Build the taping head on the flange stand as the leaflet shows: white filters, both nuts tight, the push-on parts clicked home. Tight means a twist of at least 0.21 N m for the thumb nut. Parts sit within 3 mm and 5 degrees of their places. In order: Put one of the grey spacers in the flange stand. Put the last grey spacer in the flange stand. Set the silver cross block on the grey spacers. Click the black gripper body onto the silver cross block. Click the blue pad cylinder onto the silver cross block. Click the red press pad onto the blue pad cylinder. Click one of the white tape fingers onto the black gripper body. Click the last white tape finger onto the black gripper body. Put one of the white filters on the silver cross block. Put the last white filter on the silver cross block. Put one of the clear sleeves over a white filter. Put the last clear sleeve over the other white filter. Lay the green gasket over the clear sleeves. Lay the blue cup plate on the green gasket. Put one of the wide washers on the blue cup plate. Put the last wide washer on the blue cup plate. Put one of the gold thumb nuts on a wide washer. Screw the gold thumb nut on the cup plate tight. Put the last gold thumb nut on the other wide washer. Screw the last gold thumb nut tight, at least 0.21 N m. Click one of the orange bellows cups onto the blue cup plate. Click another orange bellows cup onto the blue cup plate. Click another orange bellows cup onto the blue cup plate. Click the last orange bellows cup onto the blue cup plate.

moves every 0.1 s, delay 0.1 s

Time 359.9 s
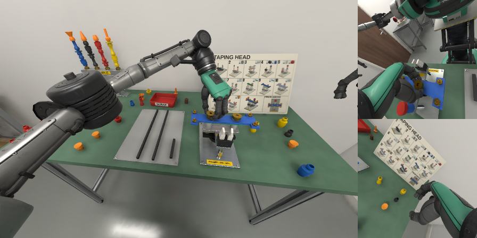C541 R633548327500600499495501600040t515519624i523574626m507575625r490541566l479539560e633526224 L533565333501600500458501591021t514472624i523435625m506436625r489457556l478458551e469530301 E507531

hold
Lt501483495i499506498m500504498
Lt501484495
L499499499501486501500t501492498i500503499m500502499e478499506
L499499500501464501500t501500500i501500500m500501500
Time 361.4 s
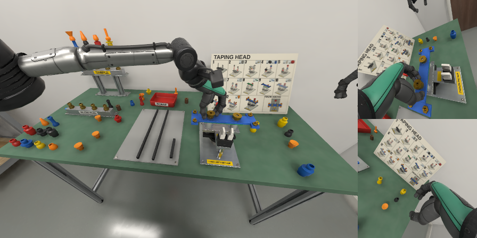C541 R633548327500600499495501600040t515519624i523574626m507575625r490541566l479539560e633526224 L532565333500600499420499440032t515477624i523430625m506430625r490459560l478459554e431511297 E507531

L500499500501445501500r500500504l501502503e533471495
L501499501502443501500r501501503l501501504
L501499501502443502500t500497500i500501500m501502500r501500504l501501505e552480495
L500499500501443502500t500495500i500503500m501504500r500500502
L500498500501443502500i500503500
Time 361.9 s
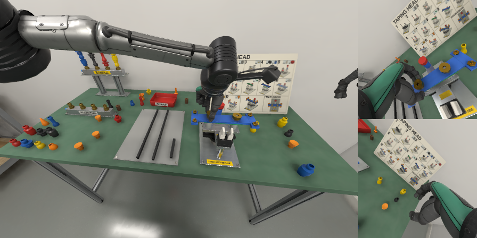C541 R633548327500600500495501600040t515519624i523574626m507575625r490541566l479539560e633526224 L532565333501600499518499402029t515475624i523431625m507431625r490460566l479461559e453501295 E507531

L501499500501443502500t500496500i500504500m500504500
L501499499501451502500t500496500i500504500m500504500e544522502
L500500499500489501500t500501500i500504500m500504500e507519508
L499501500499530500500t501498500i500501500m500501500
L498500500499552500500t502491498i499503499m499504498r500500498l500500498
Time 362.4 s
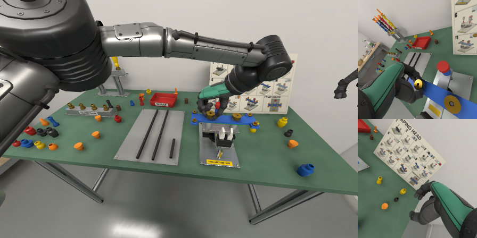C541 R633549328500600499495501600040t515519624i523574626m507575625r490541566l479539560e632526224 L532565333500600500563500422024t514474624i524434625m507435626r490460566l479461560e462507296 E507531

L499500499500556500500t502483495i499505498m499506497r500500497l501500497e447500504
L500500499500557499500t501483495i499507498m500507497
L500500500499557499500t500484495i499510497r500500497l501499497e448511501
L500499500499557499500m500508498r500500497
L500500499500556499500i499509498l500500498
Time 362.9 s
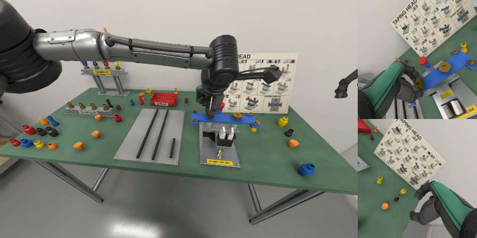C541 R633548327500600500495500600040t515519624i523574626m507575625r490541566l479539560e633526224 L532565333499600499466499406021t515471624i523434625m506435625r490460562l479460556e437511297 E507531

L500500499500554499500r500500497l500500498
L500500500499551499500
L500500500499549499500m500508497r500499497l500499498e496525505
L500500499499549499500e506521506
L500500499499551500500r500499498l500499498
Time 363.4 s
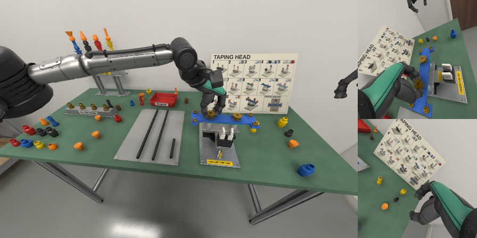C541 R633548327500600499495501600040t515519624i523574626m507575625r490541566l479539560e633526224 L532565334500600500404500471021t515471624i523434625m506436625r490459558l478459553e431524300 E507531

L500500500499554500500
L500500500499557499500
L500500500499557499500r500499499l500499499e555508506
L500500499500556499500
L500500499500554500500
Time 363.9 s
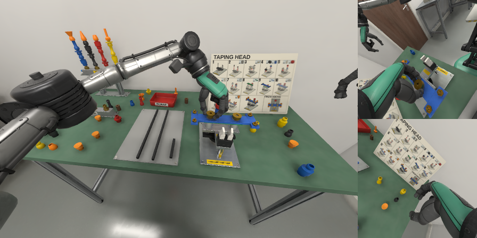C541 R633548327500600499495501600040t515519624i523574626m507575625r490541566l479539560e633526224 L533565334500600499423501564021t514471624i523434625m506436625r490458556l478458551e454531303 E507531

L500500499500540500500t501490497i499506498m500505498e554488491
L499499499500501501500t500498500i500501500m500501500
L498499500502465502500t500499500i500498500m500498500e454496507
L497500500501447501500t500500499i500497500m500497500
L497500499501443500500t501501500i500497500m500497500e433494499
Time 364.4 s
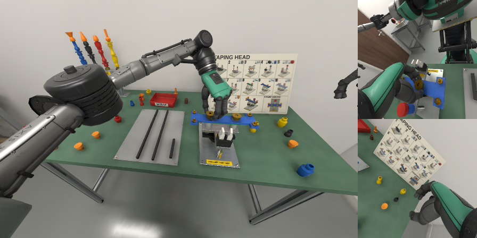C541 R633548327500600499495501600040t515519624i523574626m507575625r490541566l479539560e633526224 L533565334499600500430499572024t513473624i523433625m506435625r490458556l478458551e451529303 E507531

L499500499501442500500t501502500i500497500m500498500
L500499499501443500500t501503500i500497500m500498500e454477489
L500499499501447499500e467466486
L499499499501450499500i500499500m500498500r500501504l501502502e481456483
L499499499501452500500t500501500l500501503
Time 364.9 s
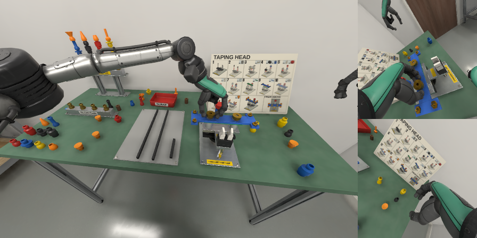C541 R633548327500600499495501600040t515519624i523574626m507575625r490541566l479539560e633526224 L532565333499600499404499472031t515476624i523429625m506430625r490458557l478458551e431515298 E507531

L500499499501452500500m500499500r500503505l500501504
L501499499501452500500t500501501r500501505l500501503
L500499499501449501500r500500504l501503504e529463487
L500499500502447501500r500499503l501502503
L501498501502445501500r500500502l501501503e548475489
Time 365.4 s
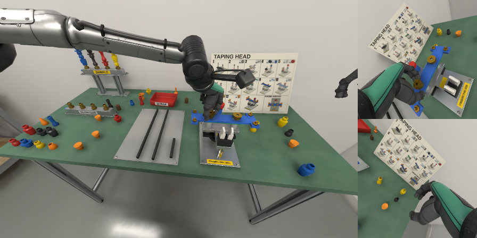C541 R633548327500600500495501600040t515519624i523574626m507575625r490541566l479539560e633526224 L532565333500600498453498412033t514477625i523429625m506429625r490460564l479461557e441496291 E507531

L501499500501443501500t501495500i500503500m500504500r500500502l500499502
L501499500501443502500t501494500i500504500m500505500e557492491
L501499500501443502500t500494500i500504500m500505500e555505496
L501499500501443502500t500498500i500504500m500505500e547526508
L501500499500457502500t500500499i500504500m500500499e528542519
